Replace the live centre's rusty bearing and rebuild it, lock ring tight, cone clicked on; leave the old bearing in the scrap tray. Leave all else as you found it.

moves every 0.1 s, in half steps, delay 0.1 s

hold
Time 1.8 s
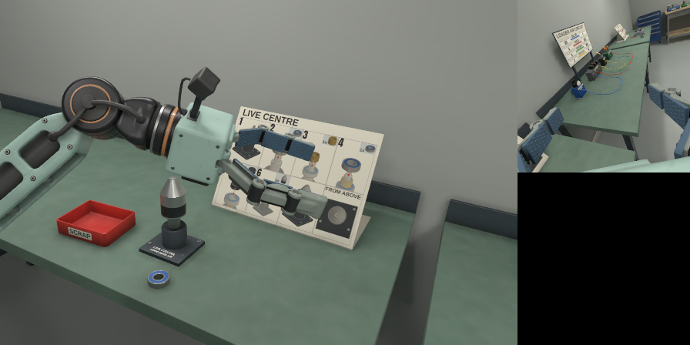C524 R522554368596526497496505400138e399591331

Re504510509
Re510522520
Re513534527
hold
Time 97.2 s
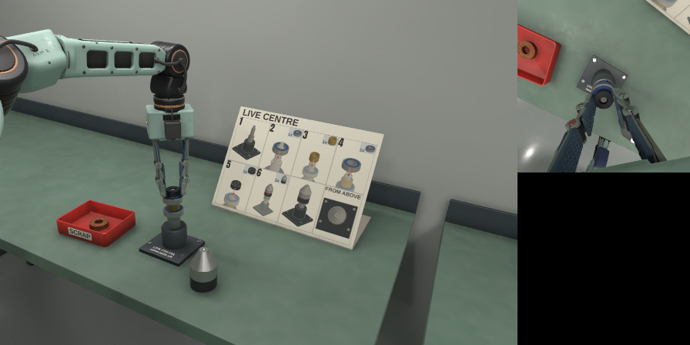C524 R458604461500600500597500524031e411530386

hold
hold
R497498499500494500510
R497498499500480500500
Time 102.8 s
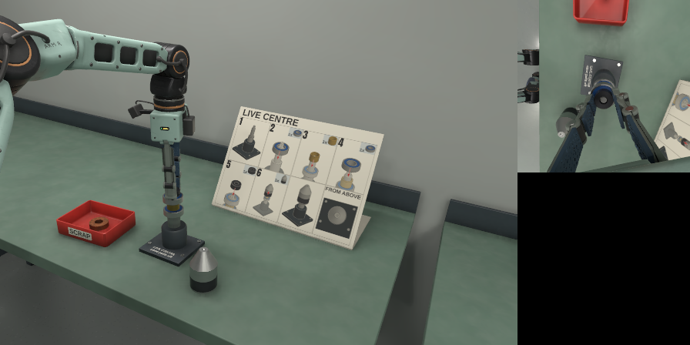C524 R458604461500600500515500599031e417525383

R497498499502610499500
R497498499500608500500
R497498499502610499500e479518508
R497498499502604499500
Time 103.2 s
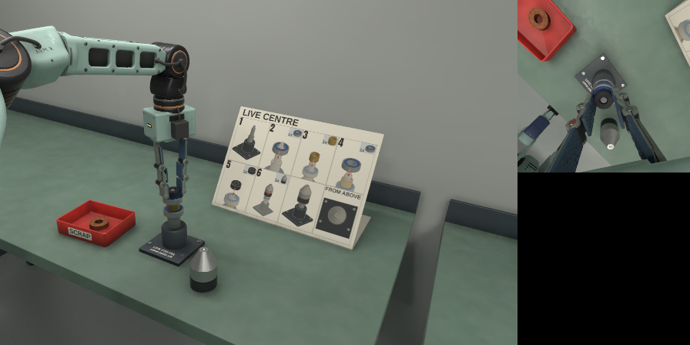C524 R458604461500600500583500556031e413528385

R497498499502564499500
R497498499500522500500
hold
hold
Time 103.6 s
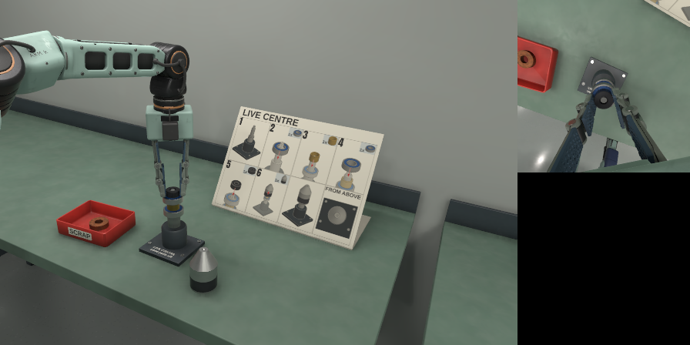C524 R458604461500600500598500519031e411531386

R497498499500494500510
R497498499500480500500
R499498498500444500500
R502500499499410498500e510488494
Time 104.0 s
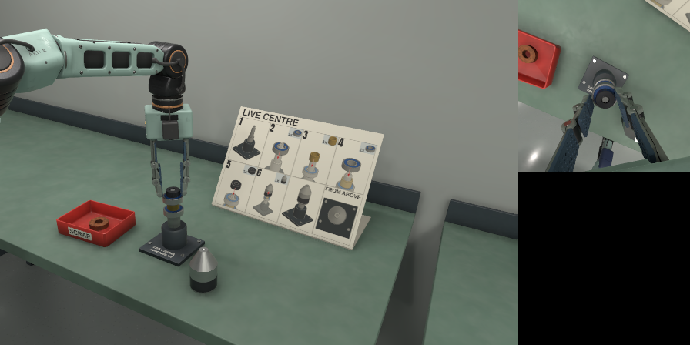C524 R457604461500600501595500531041e411530386

R502500499497392499500
R500500500498390501500
R503500501498390501500
R502500499500388500500e515484494
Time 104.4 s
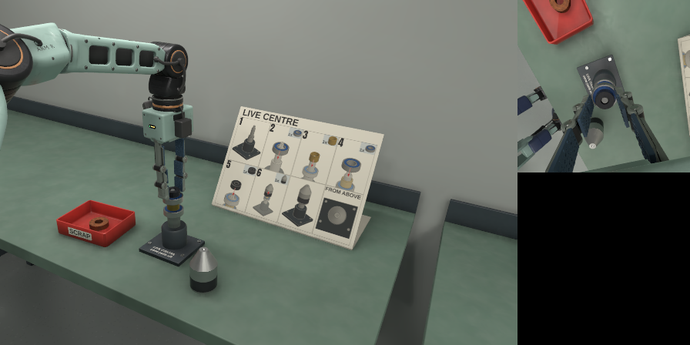C524 R457604461500600500544500590041e414527384

R500500500500390500500
R500500500498390501500
R500500500498390501500
R500500500500390500500
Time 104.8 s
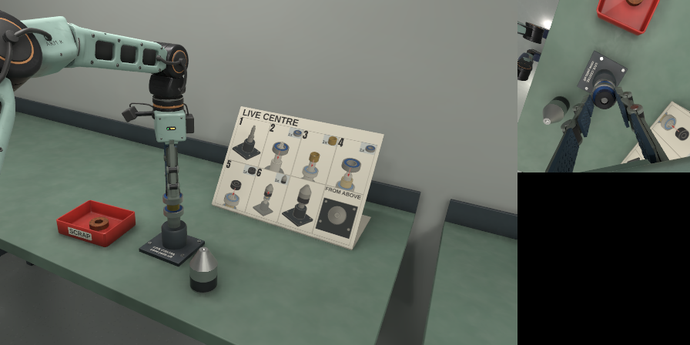C524 R457604461500600500463500593041e418523383

R500500500500390500500e515490494
R500500500498390501500
R500500500498390501500
R502500499500390500500
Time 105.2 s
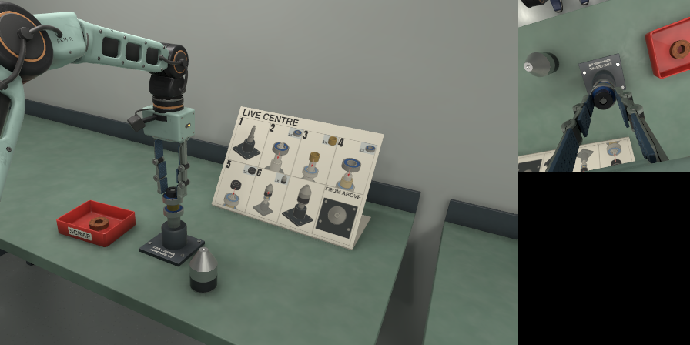C524 R457604461500600500406500535041e422521381

R500500500500390500500
R500500500499396498478
R501500502500430500500
R500498500500470500500e501500502
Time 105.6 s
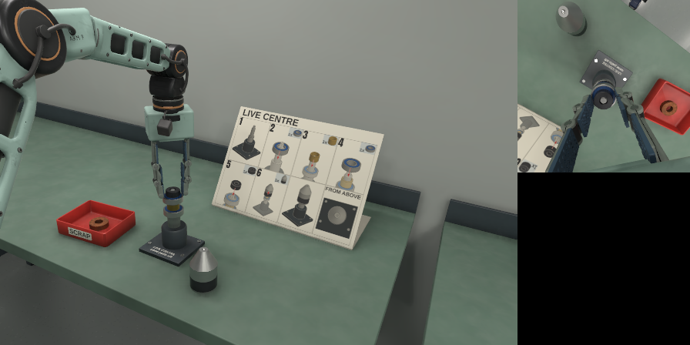C524 R457604461500600501409501460041e427518379

R500500500500500500500
R498500501500524500500
R500500500500556500500
R499500498500584500500
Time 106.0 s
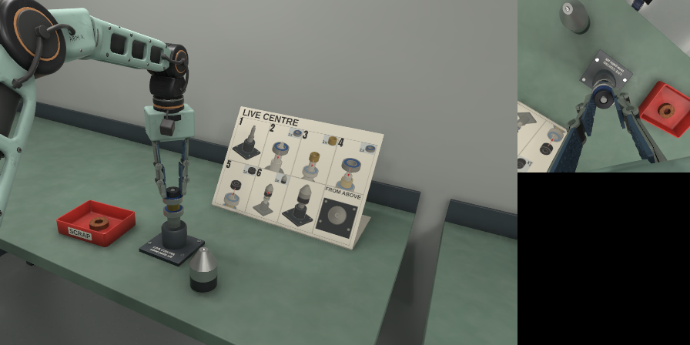C524 R457604461500600501406500466031e427518379

R499500498500596500500
R499500498500598500500
R499500498500598500500e475512508
R499500498502598499500
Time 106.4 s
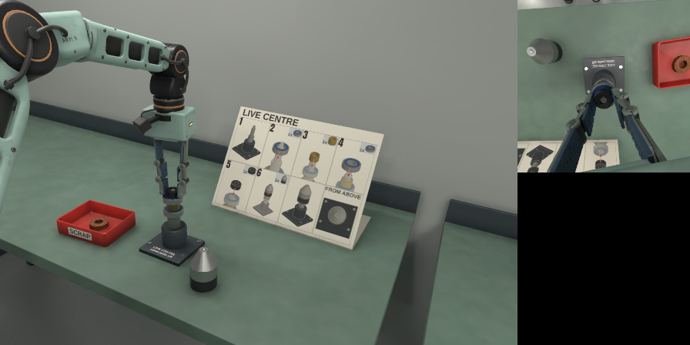C524 R457604461500600500407500536031e424520380

R499500498502596499500
R499500498500598500500
R499500498500596500500
R499500498500596500500
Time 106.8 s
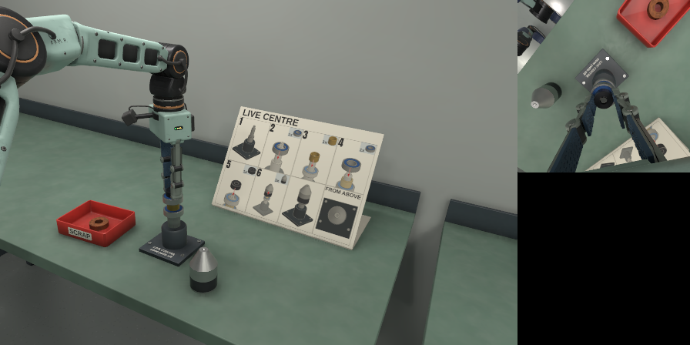C524 R458604461500600500454500589031e420522382

R499500498500598500500e479516508
R499500498502598499500
R497500499502598499500
R499500498502594499500
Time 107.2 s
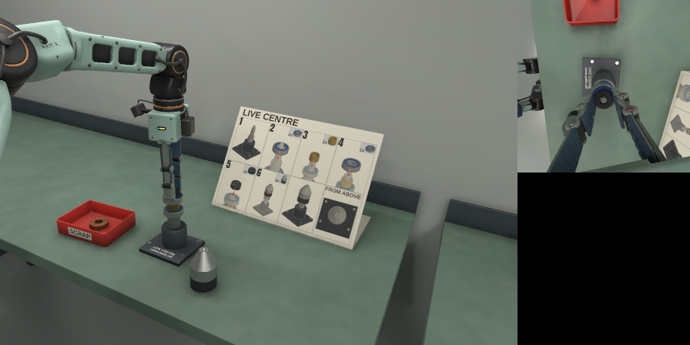C524 R458604461500600500526500597031e416525384

R499498498502580499500
R499498498502566499500e484512505
R499498498500556500500
R498498497500552500500
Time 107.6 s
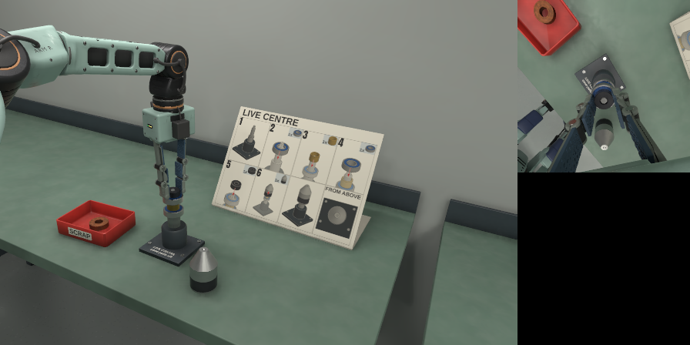C524 R457604461500600500573500568030e413528385

R498498497500534500500
R498498497500514500500
hold
hold
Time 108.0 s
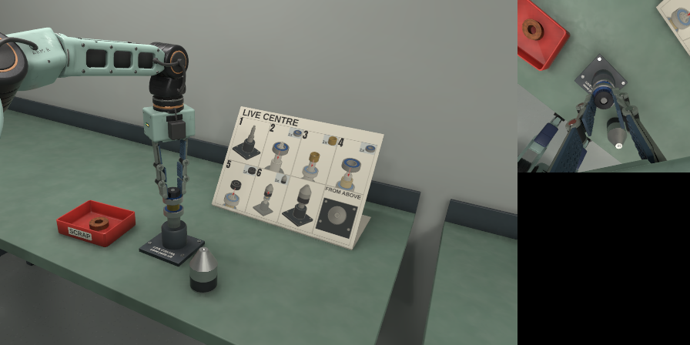C524 R458604461500600500585499553030e412529385

R499500498500500500500
hold
hold
hold
R500500500
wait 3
R500500500500500500516
hold
hold
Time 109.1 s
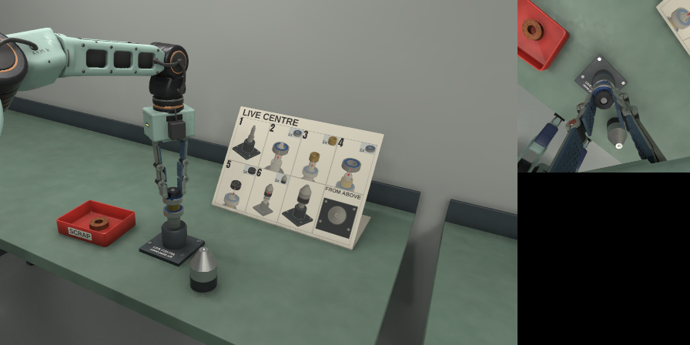C524 R458604461500600500585499553031e412529386

hold
R501494497500502500500
R504476491503506501500
R511464479510512501536
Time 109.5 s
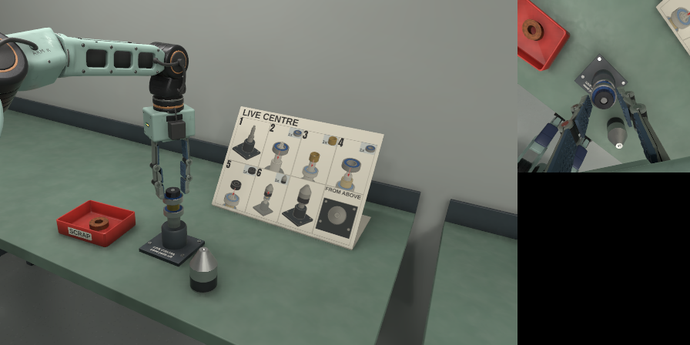C524 R458604461500600500585499553047e412529385

R528484458521522504500
R541512440529530506500
R548530432532534507500
R546534433532534507500e494444436
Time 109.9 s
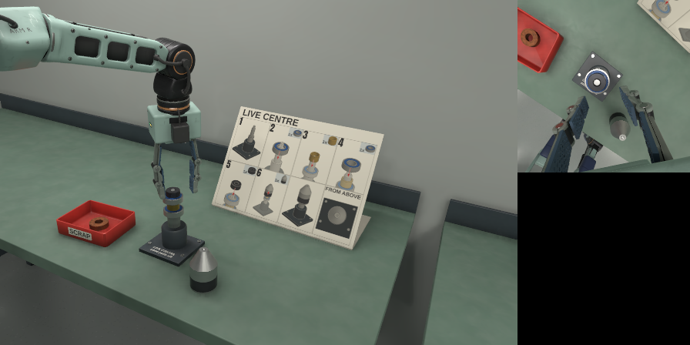C524 R463601452499599515592496538065e409518375

R547536430533534508500e509448441
R545536431531532509500
R544534437529530510500
R537532445524526509500
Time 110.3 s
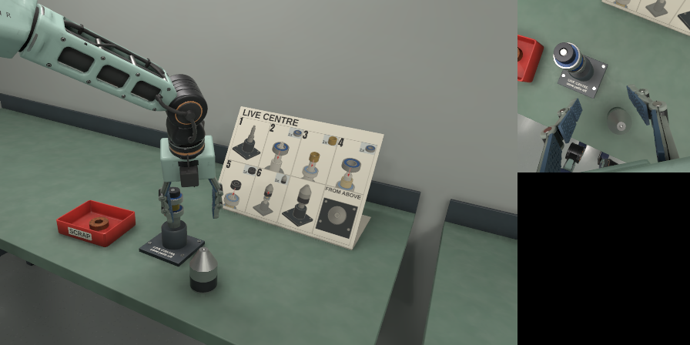C524 R473609438499592539599495513083e411506362

R526528461515518505500
R512522481507510503500
R503514493
hold
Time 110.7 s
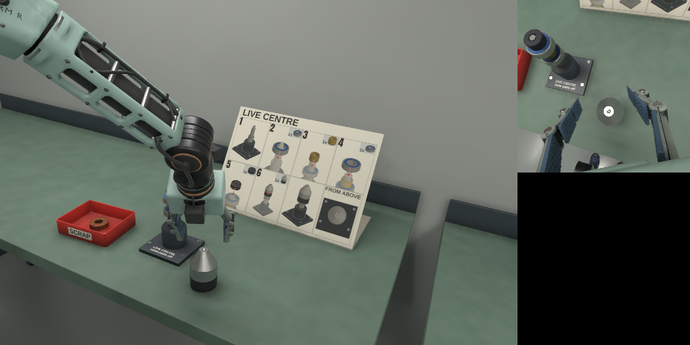C524 R479615429501586551600500498083e419501357

R500500500500500500500
R500500500
hold
R498506501500500500494
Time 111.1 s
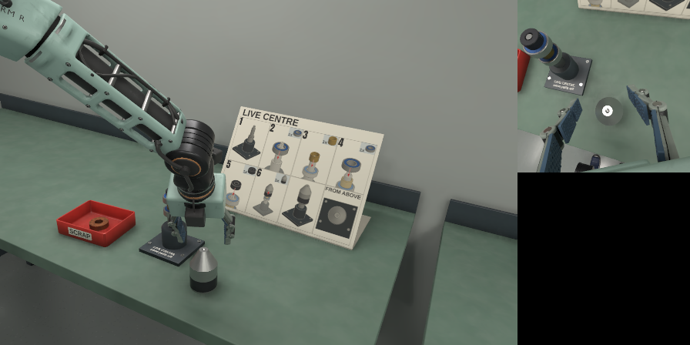C524 R479615429502586551600500497083e419501357

R498524501
R498548501
R500568500e506534553
R500578500e506544561
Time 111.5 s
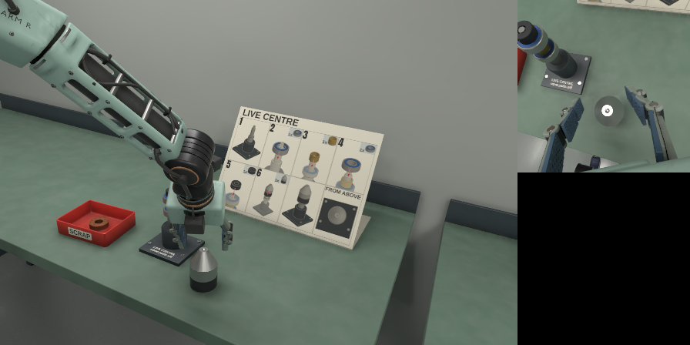C524 R479621429502586551600500497077e420503360

R500568500e507540551
R500550500500500500500
R499534498
R500524500500500500465
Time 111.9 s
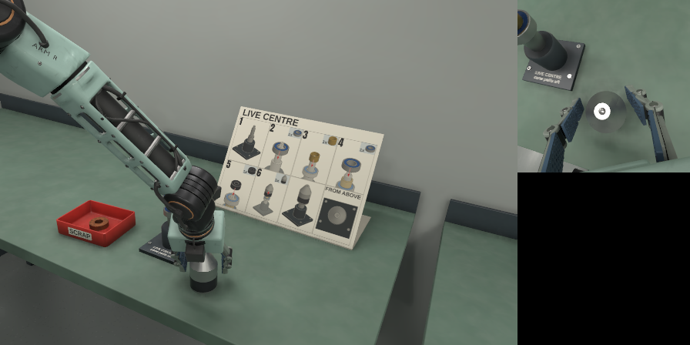C524 R479635429501586551600500497077e422511372

R500512500
hold
hold
hold
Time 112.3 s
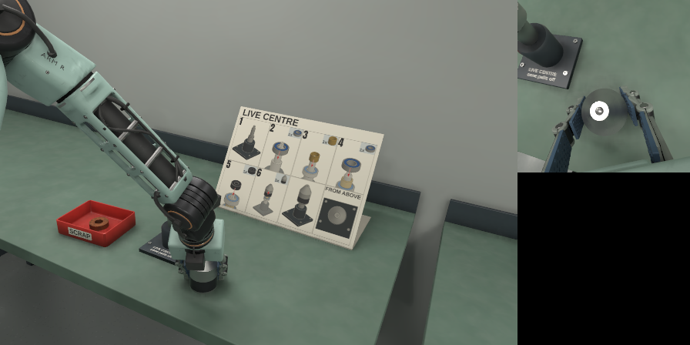C524 R479638429502586551600500497056e422513374

hold
hold
R497476499
R497450502
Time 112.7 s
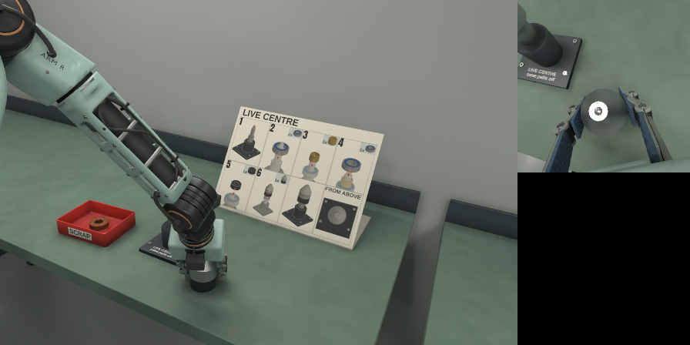C524 R479638429502586551600499497056e422513374

R496418509500498500500e491456445
R493400516500496500500e484454438
R485398525500494500500e481462441
R478404537500494500500
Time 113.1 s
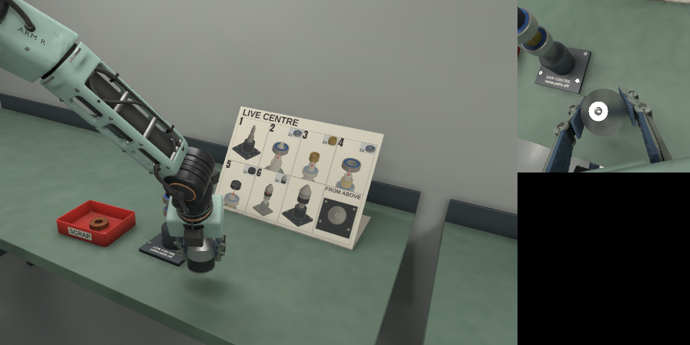C524 R477624431500586551600500499056e420505363

R470414551500492500500
R463424559502490499500
R458432567502488499500
R455440569500486500500
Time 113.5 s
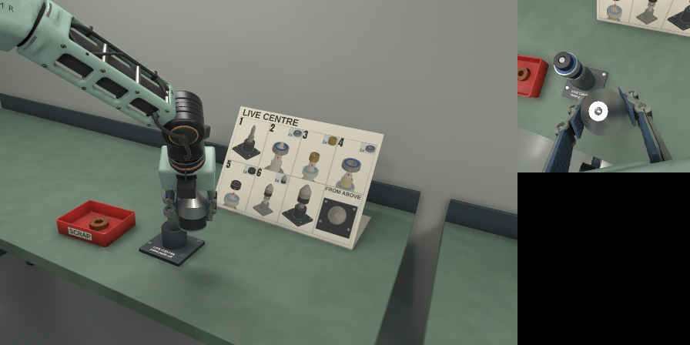C524 R471606441498586551600500505056e415501356

R454444572500486500500
R454450572503488501500
R458474562503488501500e486524532
R467502550503490501500e490526534
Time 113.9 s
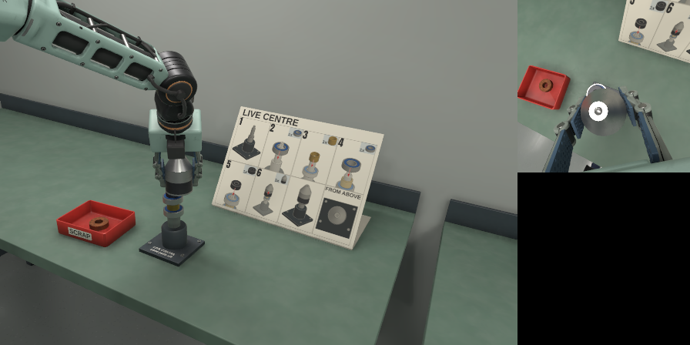C524 R461594456493586550599500515056e412504360

R482520529e498518524
R496522509e501510513
R501512497500500500500e503504505
R501502497
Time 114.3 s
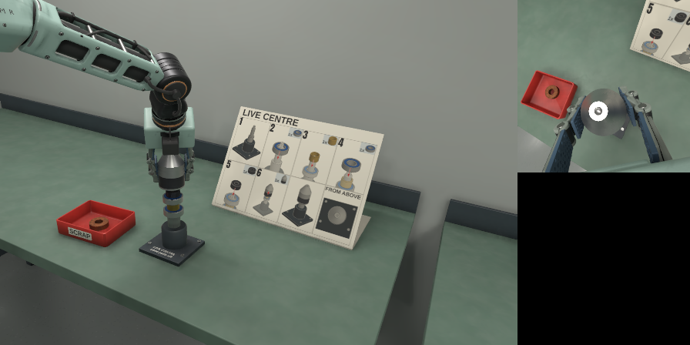C524 R457598464490586550598500519056e410508365

hold
hold
R502506496501500497500
R502516496
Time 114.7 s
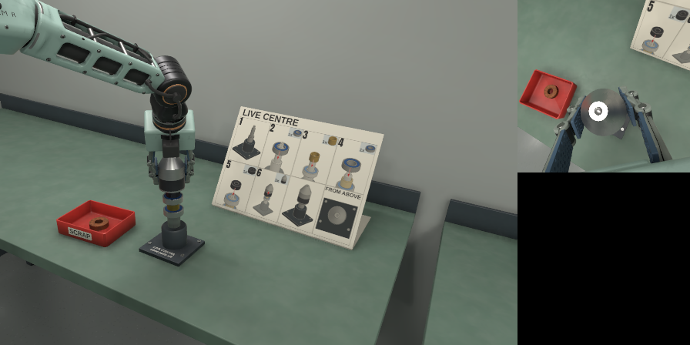C524 R457598464490586550598500520056e410509366

R501522497501500497500
R501522497
R501524497
R501526497
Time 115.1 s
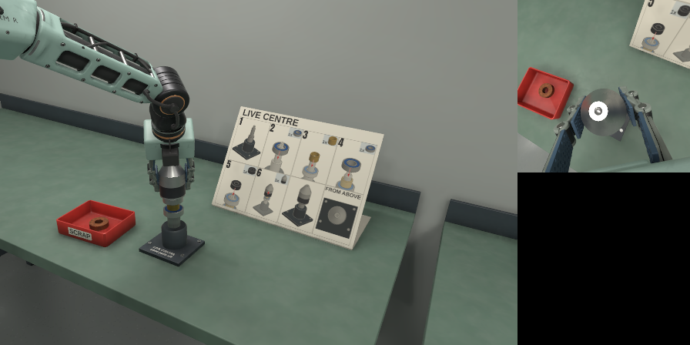C524 R457603464492586551598498520056e410509367

R502532499
R501534497
R499532498
R501526497
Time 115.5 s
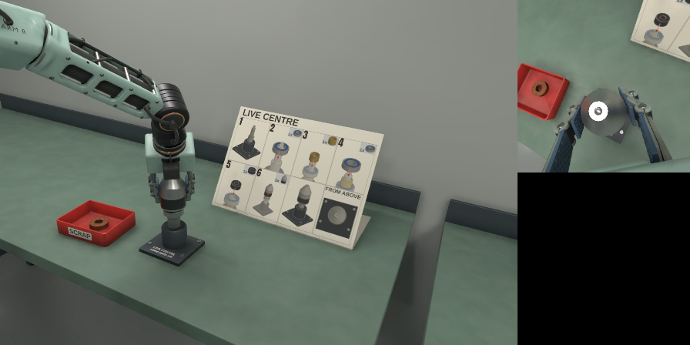C524 R457611464491586550598498520056e411512369

R501522497
R501518497
R500524496e497514514
R500532496
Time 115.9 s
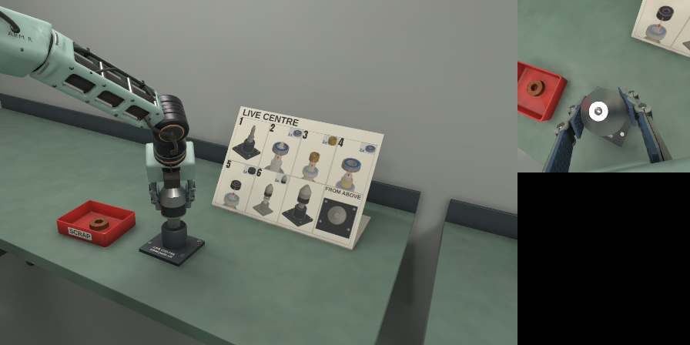C524 R457615464491586551598498520056e412513371

hold
R500530496
hold
hold
R500514496
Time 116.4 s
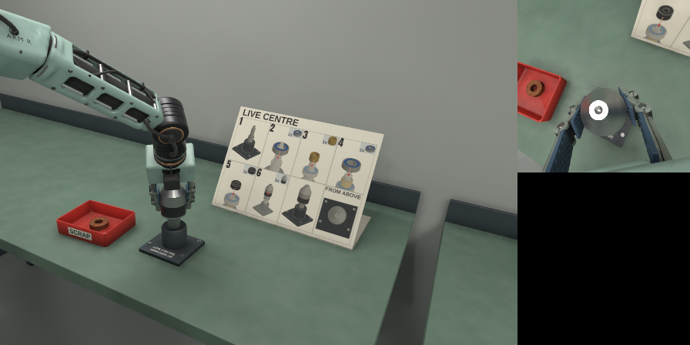C524 R457616464491585552598499519056e411514372

R501506497497498499516
R500504496
R499502498
hold
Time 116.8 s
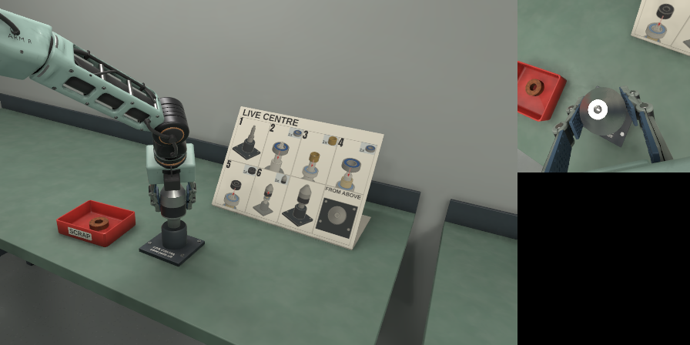C524 R457616463491586551598499519064e411513371

R501496497
R503482482
R507460465
R510438447
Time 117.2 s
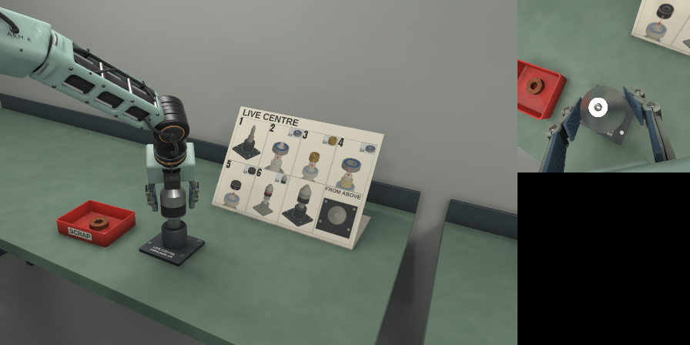C524 R457614462491586550598498520072e411512370

R512428437499500498518
R513422432
R513422432498500501500e508454419
R512426435
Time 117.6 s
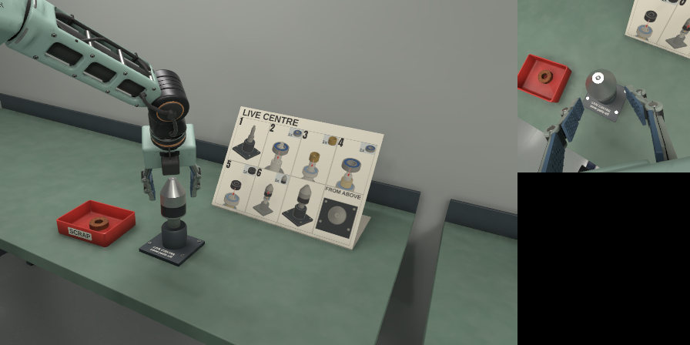C524 R460599449492586551598497520081e413501355

R509434441
R509448453
R508464467
R502482485
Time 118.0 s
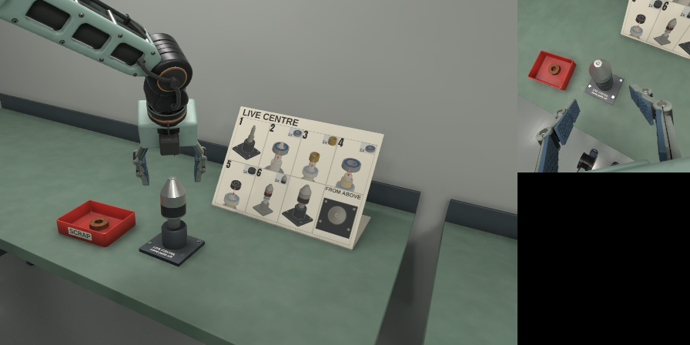C524 R462585437491586551598498520090e417493337

hold
hold
hold
hold
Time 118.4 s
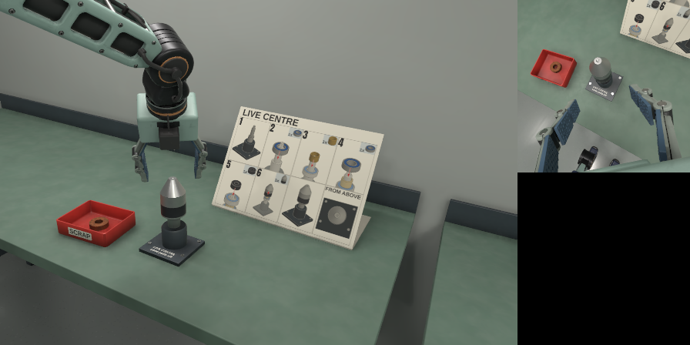C524 R462583435491586550598498520090e418492334

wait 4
R502500499
hold
hold
hold
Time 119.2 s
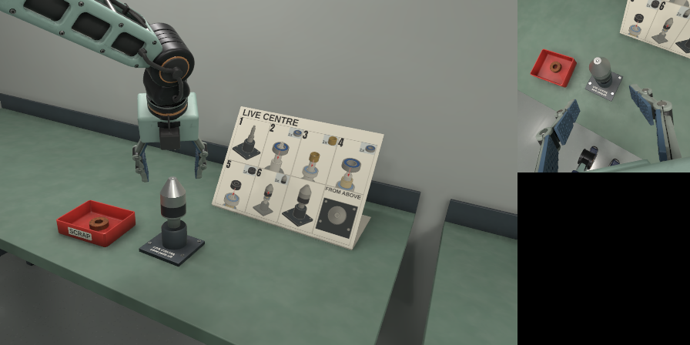C524 R463583435491586550598498520090e418492334

hold
hold
hold
hold
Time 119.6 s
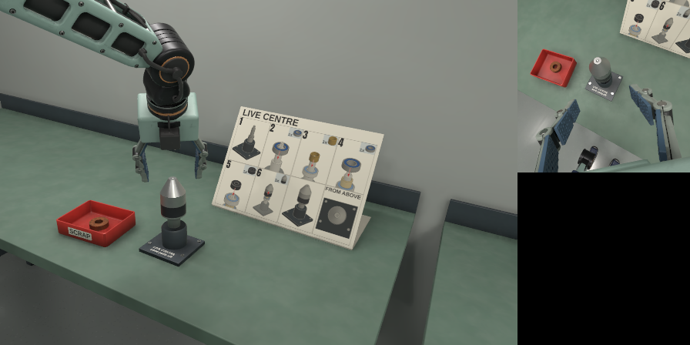C524 R463583435491586550598498520090e418492334

done
